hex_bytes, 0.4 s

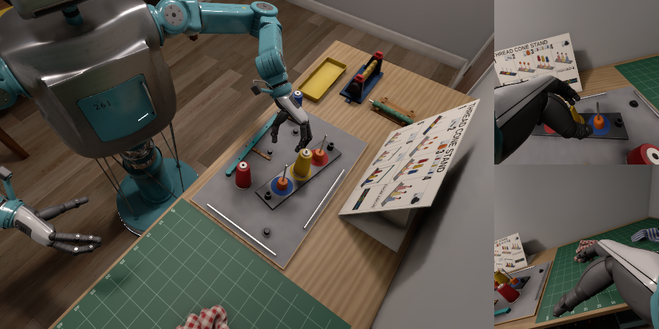R -361 651 269, 75 50 42, 49 0 -87, 96, tips 15 -12 123, 21 106 124, 4 106 125. L 121 686 524, -19 88 -43, -91 0 41, 56, tips 15 -12 124, 21 -82 126, 4 -83 125. Base. Camera 860, 1 84 55, 100 -1 0

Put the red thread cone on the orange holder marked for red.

8008008008008008000008008008008008008008008008008D6B929B671B7D59965F27FF80C8008007F38008017F3800800800800
